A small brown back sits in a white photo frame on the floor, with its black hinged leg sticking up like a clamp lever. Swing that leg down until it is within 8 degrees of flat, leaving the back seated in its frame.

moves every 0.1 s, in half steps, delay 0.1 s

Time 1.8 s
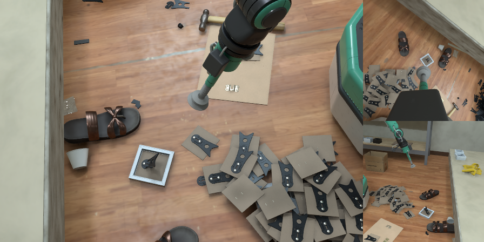C561 R488681361457590492433474570040e571562380

R425424526497504516500
R429428526497504516500
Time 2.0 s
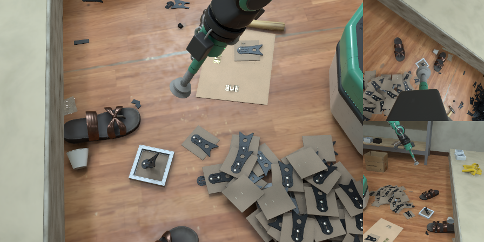C561 R479673364451587491436471571040e570559382

R429426526495504515500
R426426528495504515500
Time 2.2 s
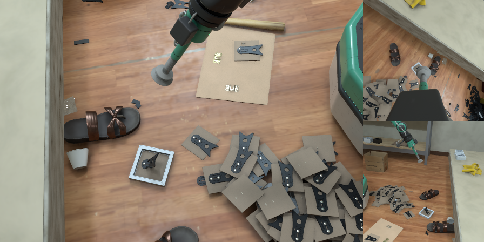C561 R471665366446584491439469573040e570558385

R433434523498502514500
R448448518498502512500
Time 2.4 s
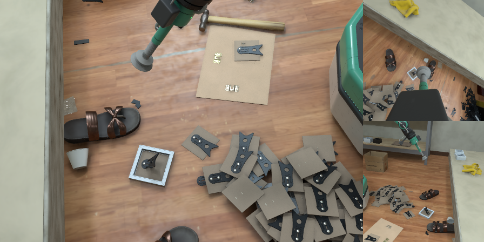C561 R464658369442581490441467574040e569558386

R467464513499502508500
R489484506
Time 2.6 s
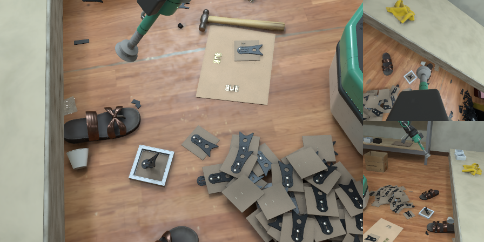C561 R460653371440579490443466574040e568558387

R500496502500500502500
hold
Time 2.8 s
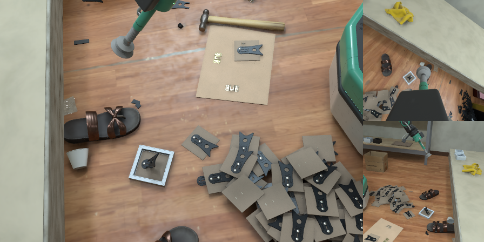C561 R459653371439579490443465574040e568558388

R502498500
R500500500
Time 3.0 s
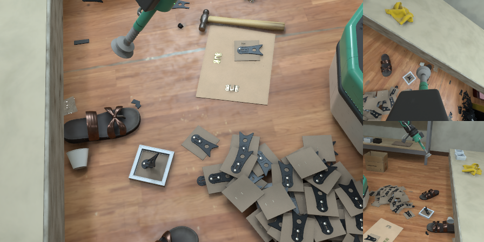C561 R459653371439579490443465574040e568558388

R500508500e500512500
R502520500e500522500
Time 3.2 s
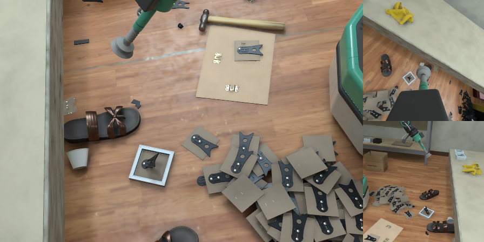C561 R459654371439579490443465574040e568559388

R504530501e500532500
R502536500e500540500
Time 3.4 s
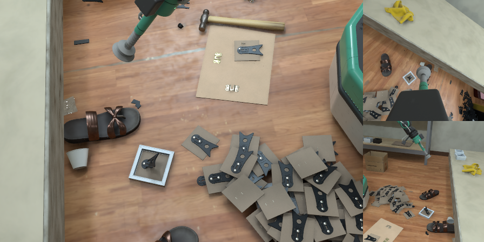C561 R459658371439579490443465574040e568562388

R502546500e500548500
R500554500e498554500
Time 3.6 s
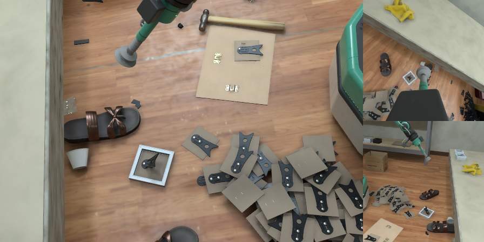C561 R459663371439579490443465574040e568567388

R500550500e498550500
R502540500e500540500
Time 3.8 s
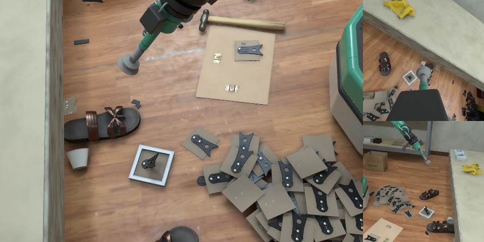C561 R459669371439579490443465574040e568573387

R500532500e500536500
R502532500e500536500
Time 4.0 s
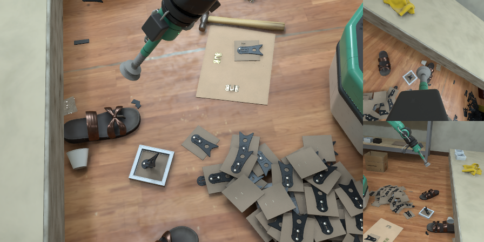C561 R459673371439579490443465574040e568577387

R500532500e500536500
R502532500e500536500
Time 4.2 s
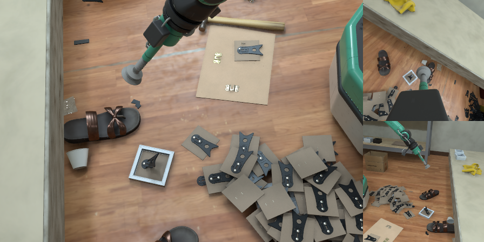C561 R459677371439579490443465574040e568581387

R502536500e500538500
R500534500e500536500
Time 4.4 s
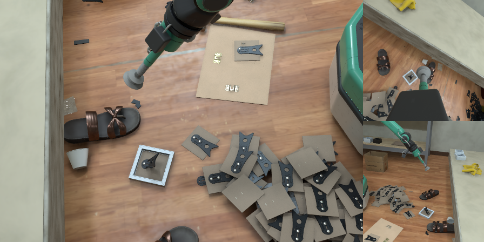C561 R459681371439579490443465574040e568586387

R500530500e500532500
R500528500e502532500
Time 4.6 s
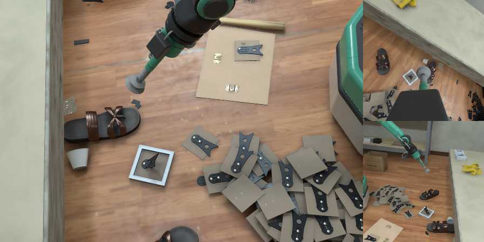C561 R459685371439579490443465574040e568589387

R502534500e500536500
R502530500e500532500
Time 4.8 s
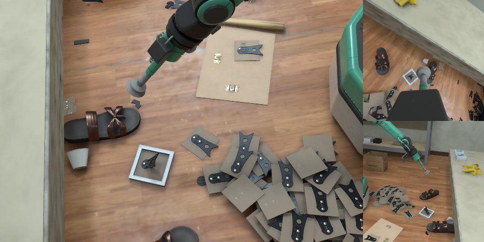C561 R459689371439579490443465574040e568593387

R500526500e500530500
R502528500e500532500
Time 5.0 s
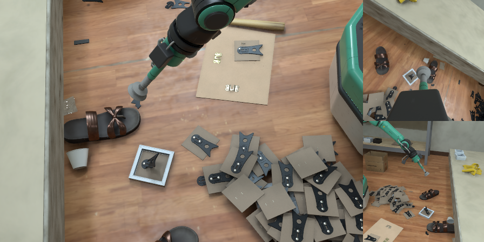C561 R459692371439579490443465574040e568597387

R502530500e500532500
R500528500e500532500
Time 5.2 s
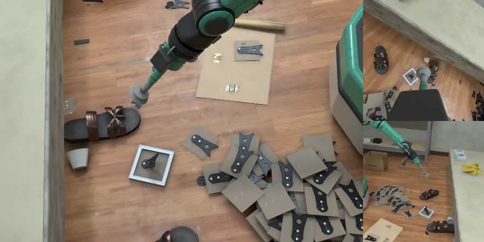C561 R459695371439579490443465574040e568598387

R500530500e500532500
R502528500e500530500
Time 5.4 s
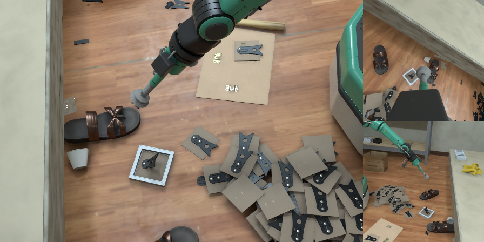C561 R459699371439579490443465574040e568604387

R502526500e500530500
R500526500e500530500
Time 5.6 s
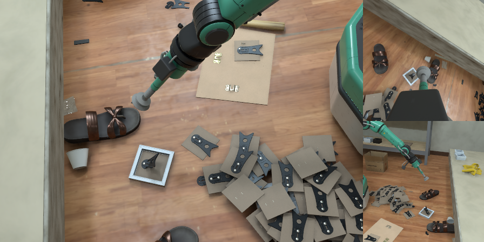C561 R459703371439579490443465574040e568607387

R500520500e500524502
R502510502e502514500
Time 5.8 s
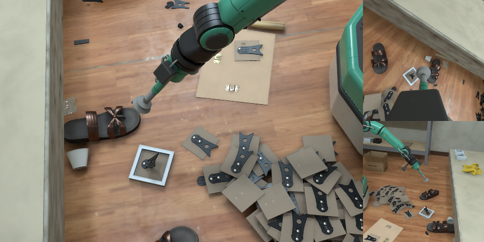C561 R459705371439579490443465574040e568610387

R502502502e502506500
hold
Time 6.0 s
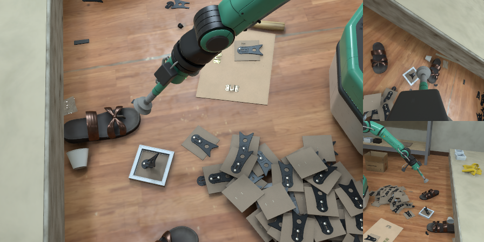C561 R459706371439579490443465574040e569610388

hold
hold
R500504500
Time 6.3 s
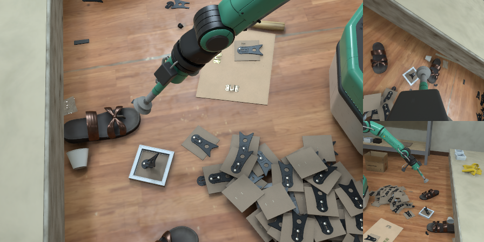C561 R459706371439579490443465574040e569610388

R500514500e500516500
R502526500e500528500
